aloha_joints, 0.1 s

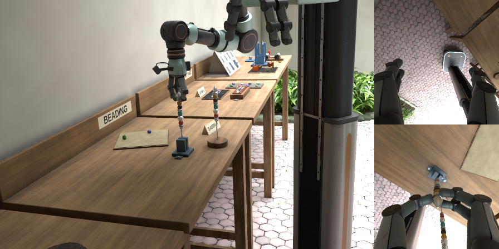R joints -27 21 134 19 -104 109, 269 -281 192, 0 0 -100, -7 -100 0, 9, tips 0 -14 129, 12 12 130, -12 11 130. L joints -18 137 122 123 -51 117, 411 362 448, 0 0 -100, 0 -100 0, 126, tips 0 75 145, 12 -74 147, -12 -74 147. Torso joints 927. Base. Camera 819 946 501, -41 -87 -28, -90 44 -7
[-0.316, 2.387, 2.123, 2.150, -0.893, 2.050, 1.00, 0.000, 0.075, 0.145, 0.012, -0.074, 0.147, -0.012, -0.074, 0.147, -0.465, 0.365, 2.332, 0.339, -1.824, 1.902, 0.07, 0.000, -0.014, 0.129, 0.012, 0.012, 0.130, -0.012, 0.011, 0.130, 0.927, 0.000, 0.000, 0.000]

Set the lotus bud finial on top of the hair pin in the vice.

[-0.315, 2.385, 2.123, 2.149, -0.894, 2.051, 1.00, 0.000, 0.075, 0.145, 0.012, -0.074, 0.147, -0.012, -0.074, 0.147, -0.461, 0.356, 2.328, 0.332, -1.826, 2.417, 0.00, 0.000, -0.011, 0.128, 0.012, 0.010, 0.129, -0.012, 0.010, 0.129, 0.926, 0.000, 0.000, 0.000]
